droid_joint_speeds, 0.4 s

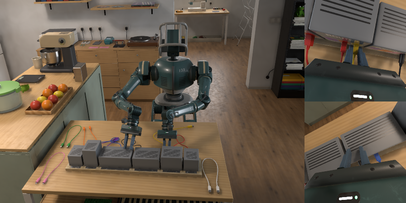R joints 70 27 -60 67 36 -74 49, 705 -239 106, 63 -15 -77, -24 -97 -1, 25. L joints 73 -3 -69 49 38 -72 50, 668 -24 55, 54 -2 -84, -3 -100 1, 14. Torso joints 303. Base. Camera 1988 46 1020, -89 -10 -44, -9 100 -4

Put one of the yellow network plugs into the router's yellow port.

[0.00, -0.01, 0.00, -0.02, 0.00, 0.00, -0.01, 0.78, -0.01, 0.01, -0.02, 0.03, 0.00, 0.00, 0.03, 0.75, 0.001, 0.000, 0.000, 0.000]
